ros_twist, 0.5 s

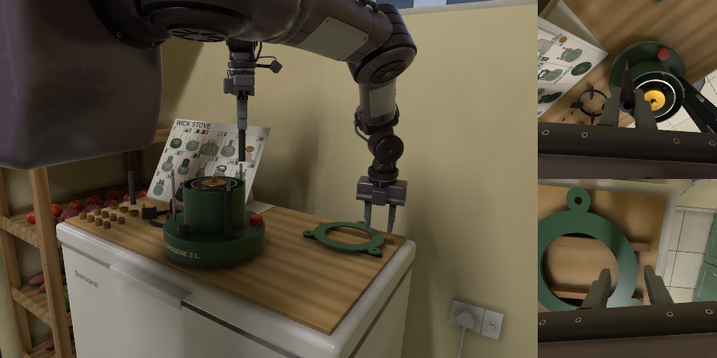R 669 -312 69, 16 1 -99, 5 -100 0, 43. L 579 33 305, -1 0 -100, -79 -61 1, 16. Base. Camera -220 -451 407, 86 44 -25, 46 -89 2

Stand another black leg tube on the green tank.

right_twist: {linear: {x: -0.001, y: -0.001, z: 0.000}, angular: {x: 0.00, y: 0.00, z: 0.00}}
right_gripper: {position: 0.043}
left_twist: {linear: {x: -0.003, y: 0.000, z: -0.004}, angular: {x: 0.00, y: -0.02, z: 0.00}}
left_gripper: {position: 0.010}
cmd_vel: {linear: {x: 0.000, y: 0.000}, angular: {z: 0.000}}
